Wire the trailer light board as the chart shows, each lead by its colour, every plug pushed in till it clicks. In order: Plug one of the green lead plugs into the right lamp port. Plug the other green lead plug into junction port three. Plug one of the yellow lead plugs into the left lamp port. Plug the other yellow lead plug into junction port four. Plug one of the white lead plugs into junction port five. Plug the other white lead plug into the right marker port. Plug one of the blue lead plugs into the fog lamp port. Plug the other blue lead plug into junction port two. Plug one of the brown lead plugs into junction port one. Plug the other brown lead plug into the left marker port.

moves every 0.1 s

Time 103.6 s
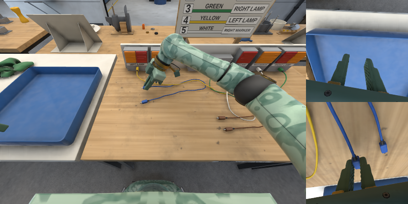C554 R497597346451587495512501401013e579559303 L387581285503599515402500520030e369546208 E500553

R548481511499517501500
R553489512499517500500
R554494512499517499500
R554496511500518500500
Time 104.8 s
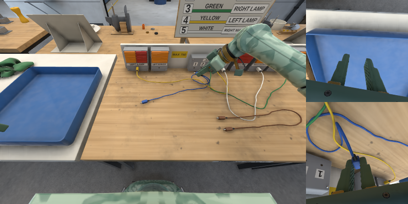C554 R562589360459587529442500418013e621554282 L387581285503599515402500520030e369546208 E500553

R556496511500518499500
R556496511500518500500
R556497511500518500500
R555497511500517499500
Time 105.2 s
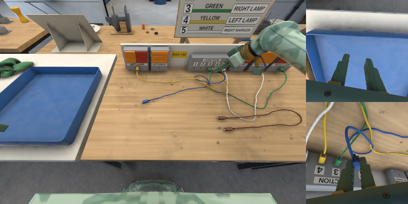C554 R588587365469587539421499438013e627551275 L387581284503599515402500520030e368546208 E500553

R555497510500517499500
R556496510500518499500
R556497510501518499500
R553499511501518500500
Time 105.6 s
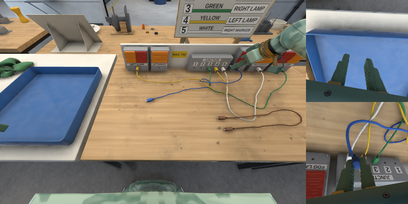C554 R609586369479587544410500457013e629549273 L387581284503599515402500520030e368546208 E500553

R549502511500518500500
R540508511500517499500
R531515510501515499500
R522522510501514499500
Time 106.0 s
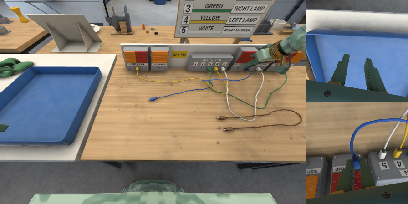C554 R629590374491587549401499483013e627550275 L387581284503599515402500520030e369546208 E500553

R514525509501513499500e494505507
R506524507500511499500
R501519505500507499500
R499512503500504500500
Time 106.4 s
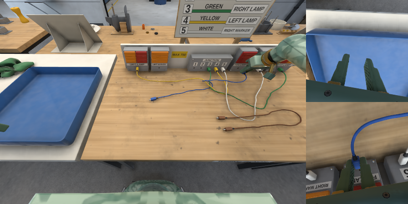C554 R633600377499587549400500499013e624552278 L387581285503599515402500520030e368546209 E500553

hold
hold
hold
hold
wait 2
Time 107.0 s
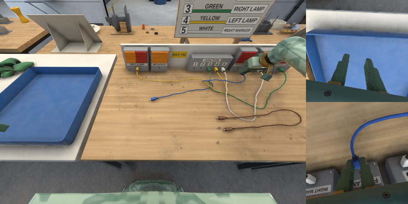C554 R633601377500587549400500500013e624553278 L387581285503599515402500520030e368546208 E500553

R500499503500501500500
R500499507
R499499509500501499500
R500499509500501499500
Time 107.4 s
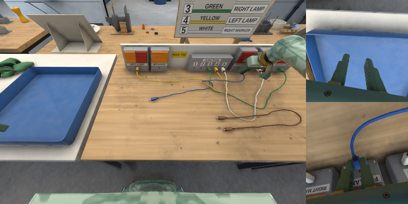C554 R633601380501587549400500501013e622553281 L387581285503599515402500520030e368546208 E500553

R500499508
R500499507500501500500
R500499506
R500499506
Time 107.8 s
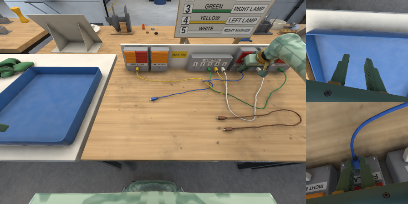C554 R633601382501587549400500503013e618552285 L387581285503599515402500520030e368546209 E500553

R500499507
R500499508
R501499510
R501499511
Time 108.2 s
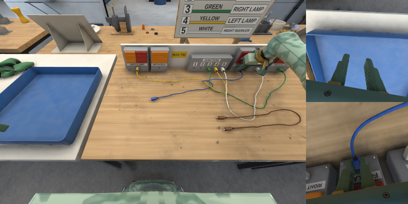C553 R633601384501588548400500502013e614552289 L387581285503599515402500520030e369546209 E500553

R500499509
R501499507
R501499503
R501499499
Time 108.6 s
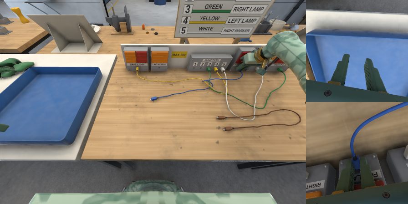C553 R633601385501588548400500502013e614552289 L387581285503599515402500520030e369546209 E500553

R500499499
R500499499
hold
hold
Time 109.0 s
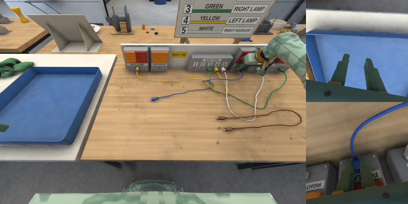C554 R633601384501587549400500503013e616552287 L387581285503599515402500520030e368546208 E500553

R500499499500500500517
hold
hold
hold
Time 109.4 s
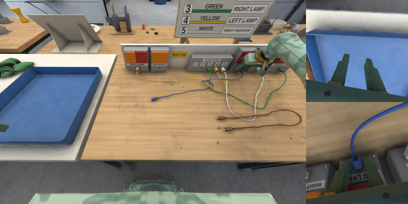C554 R633600384502587549400500503030e616552287 L387581285503599515402500520030e368546209 E500553

R499495497500498500500
R498486492500495500500
R494478486501490500500
R486473480500486501500
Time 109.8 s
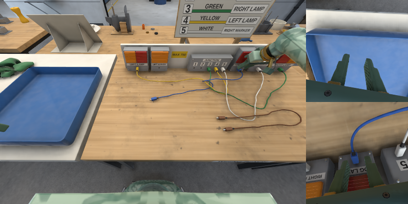C554 R631594380497587550400501493030e620551283 L387581285503599515402500520030e368546208 E500553

R475476478500483501500
R464483480500481500500
R455492481499480500500
R450497482499480501500e507499491
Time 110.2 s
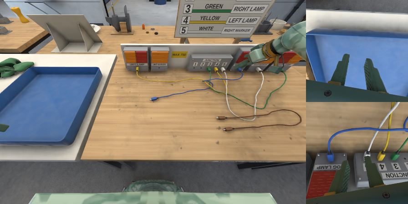C554 R616588372484587547406501467030e627550275 L387581285503599515402500520030e368546209 E500553

R448500483499480501500
R447500483500480501500
R446500482500479501500
R446501482499479501500
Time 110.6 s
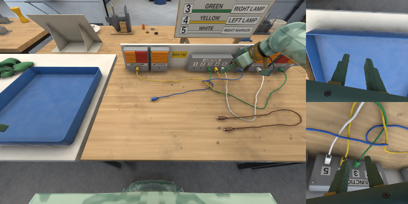C554 R594588365472587541419501441030e628551273 L387581285503599515402500520030e368546209 E500553

R446500482499480501500
R447500482499480501500
R448500482500480501500
R448500482500480501500
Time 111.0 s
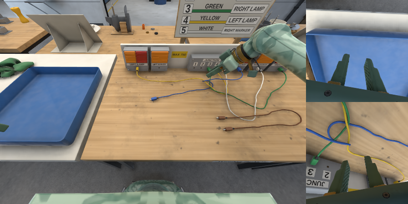C554 R575588359462587532436500423030e626552277 L387581285503599515402500520030e368546209 E500553

R448500482500480500500
R448500482500480500500e486501516
R449500482499480500500
R450499482499480500500
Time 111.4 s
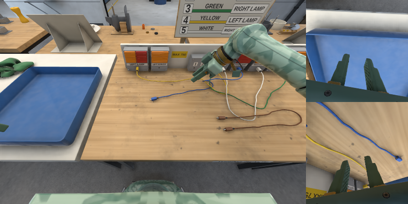C554 R551588350454587518464500407030e620553283 L387581285503599515402500520030e368546208 E500553

R449499481500480501500
R450500481500481501500
R451500482500481500500
R452500482500481500500
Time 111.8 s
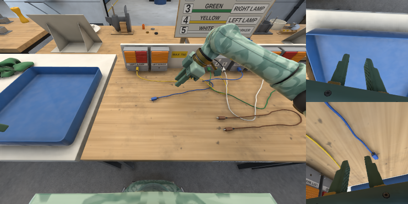C554 R530589343451587504491500400030e610555291 L387581285503599515402500520030e368546208 E500553

R456502483500481501500
R462506485500480501500
R471509488500481500500
R481512491500483500500
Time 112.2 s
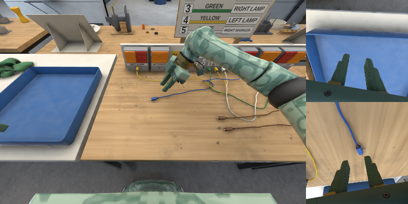C554 R515592337452587491519500402030e598557298 L387581285503599515402500520030e369546208 E500553

R490512494500486500500
R496511497500489500500
R499507499500494500500
hold
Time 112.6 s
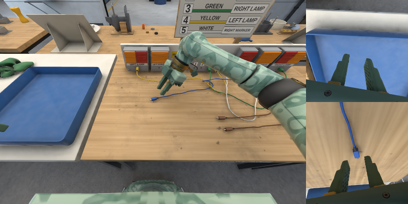C554 R513596336453587484532500405030e593560299 L387581285503599515402500520030e369546208 E500553

hold
R501499499500500500500
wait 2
R495507498500501500500
R489515497500502500500
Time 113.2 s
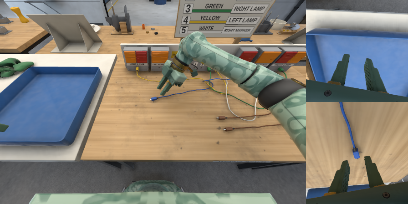C554 R513597336453587484532500405030e593560299 L387581285503599515402500520030e368546208 E500553

R486520496500502501500
R487521496501502501500
R489519496
R492514497
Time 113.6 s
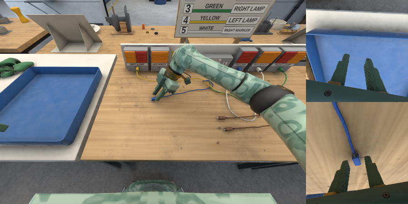C554 R507605335452587486529500404030e590566298 L387581285503599515402500520030e368546208 E500553

R496508498
hold
hold
R500499499500500500470
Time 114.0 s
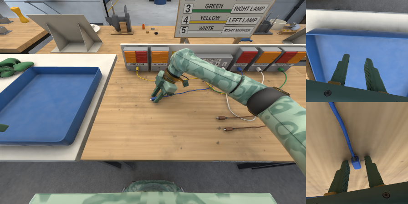C554 R506607334452587486529501404030e589567298 L387581285503599515402500520030e368546208 E500553

hold
hold
R500500500
hold
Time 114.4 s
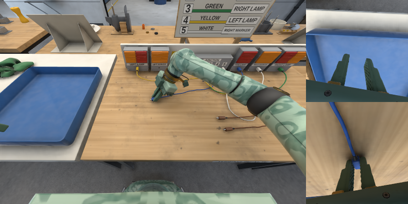C554 R506607334452587486529500404013e589567298 L387581285503599515402500520030e369546208 E500553

hold
R504490502500503500500
R509479505500507500500
R515470510500512500500
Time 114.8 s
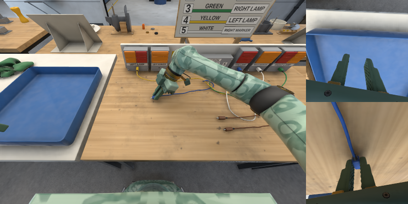C554 R508603335452587488525501403013e591565298 L387581284503599515402500520030e369546208 E500553

R521467513499515500500
R525472515500518500500
R526481516500519500500
R527490517500519500500
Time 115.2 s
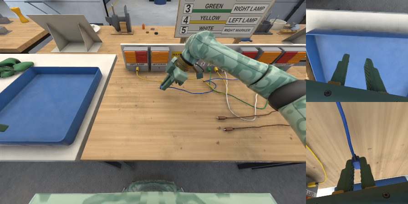C554 R516593340450587499503500400013e600558296 L387581285503599515402500520030e369546208 E500553

R528494517500519500500
R528496516500520500500
R528496516500519500500
R529496516500519500500
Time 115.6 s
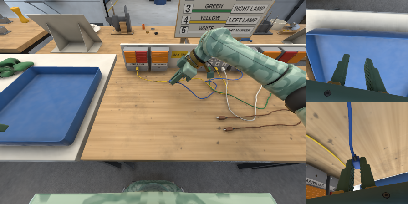C554 R529590348452587514472500404013e607556292 L387581285503599515402500520030e368546208 E500553

R529496516500519499500
R529496516500520499500
R529496516500520500500
R529496516501519500500
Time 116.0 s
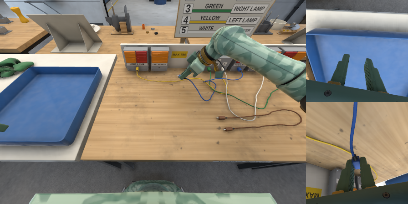C554 R540589354457587525449500414013e613554289 L387581285503599515402500520030e369546208 E500553

R529496516501519500500
R529496516500519500500
R529496516500520500500
R530496515500520499500
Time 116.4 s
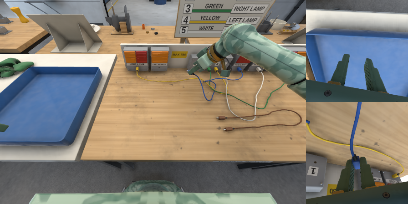C554 R553587362467587537425499434013e617552286 L387581285503599515402500520030e369546208 E500553

R530496515500519499500
R530496515501519500500
R530497515501520500500
R529499514500519500500
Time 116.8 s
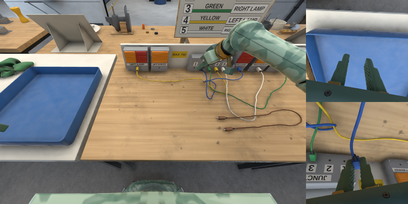C554 R566586369479587545409500458013e618550285 L387581285503599515402500520030e368546208 E500553

R526502514500518499500
R521508513500517499500
R516514512500516500500
R512521511501515500500
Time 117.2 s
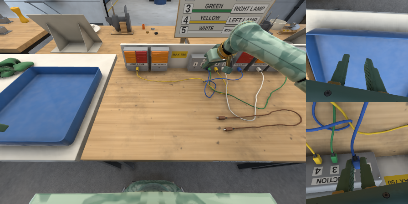C554 R575588374490587548402500479013e617551286 L387581285503599515402500520030e369546208 E500553

R508525509501514500500
R504524507500511500500
R502519505500508500500e494504504
R501511503
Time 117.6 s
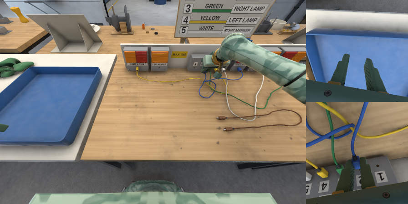C554 R578599378499587549400500499013e614554288 L387581285503599515402500520030e369546208 E500553

hold
R500500499
hold
R500500500
R500500503499501500500
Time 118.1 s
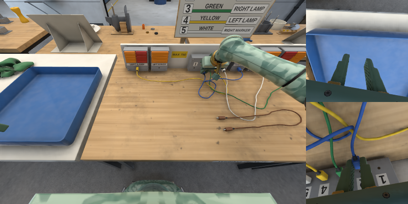C554 R578600378500587550400500500013e614554288 L387581285503599515402500520030e369546208 E500553

R499500506499502500500
R499500508499502499500
R499500508
R500500507
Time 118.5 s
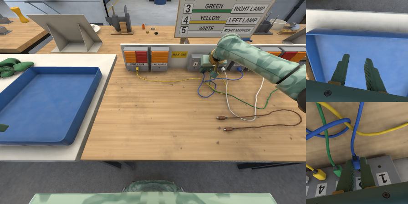C554 R578601381501588548400500502013e611554291 L387581285503599515402500520030e369546208 E500553

R500499507
R501499506
R500499506
R500499507
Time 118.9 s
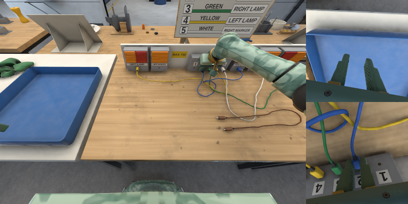C554 R578601383501588548400500502013e609554292 L387581285503599515402500520030e369546209 E500553

R500500508
R501500509
R501500511
hold
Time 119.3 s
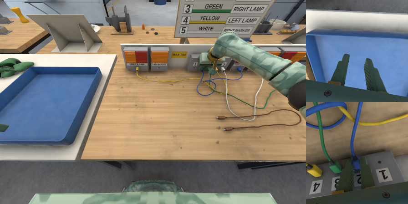C553 R578601386501588547400500502013e606554294 L387581285503599515402500520030e369546209 E500553

hold
R501500503
R501500499
R500500498
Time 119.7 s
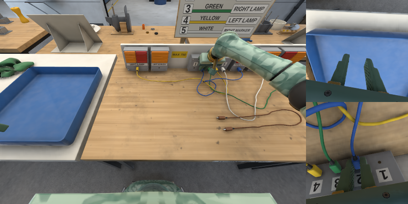C554 R578601385501588548400500502013e607554293 L387581285503599515402500520030e369546208 E500553

hold
hold
R500499499500500500517
hold
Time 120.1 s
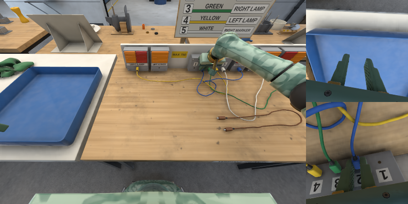C554 R578601385501587549400500502025e608554293 L387581285503599515402500520030e368546208 E500553

hold
hold
R500498499
R500491494500497500500
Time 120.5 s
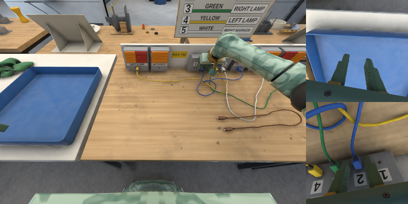C554 R578600384501587548400501502030e608554293 L387581285503599515402500520030e369546208 E500553

R500481488500494501500
R500473479500489501500
R501472472500485500500
R502479467499481500500
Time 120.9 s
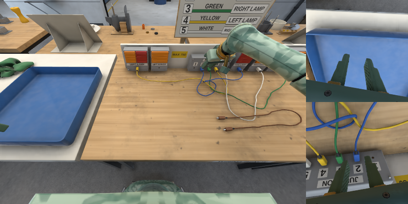C554 R578590375493587549401500484030e616551287 L387581285503599515402500520030e369546208 E500553

R503488466499480500500
R504496465499480500500
R505500465500480501500
R505501464500480501500
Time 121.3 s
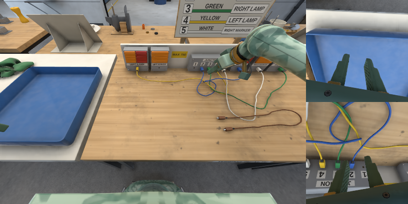C554 R580588361479587545410501457030e626550276 L387581285503599515402500520030e369546208 E500553

R505501464499480501500
R505500464499480500500
R505500465499480500500
R506501464499480500500
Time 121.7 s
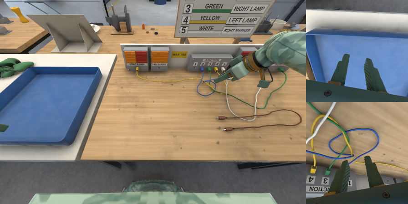C554 R582588346468587537425501434030e634549265 L387581285503599515402500520030e368546208 E500553

R506501464499480501500
R506501464499480501500
R506500464500480501500
R506500464500480501500
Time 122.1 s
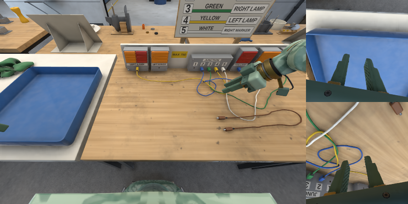C554 R584588332459587527447501415030e639547254 L387581285503599515402500520030e368546208 E500553

R506500464499480500500
R506500464499480500500
R506501464499480501500
R506504467499480501500
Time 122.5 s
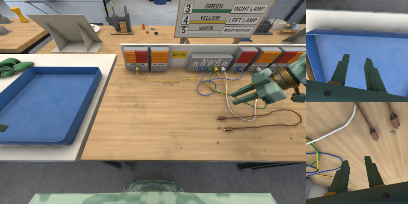C554 R587588317453587514473501404030e641544244 L387581285503599515402500520030e368546209 E500553

R505507471499480501500
R504511477499481500500
R503514484500483500500
R501513491500487500500
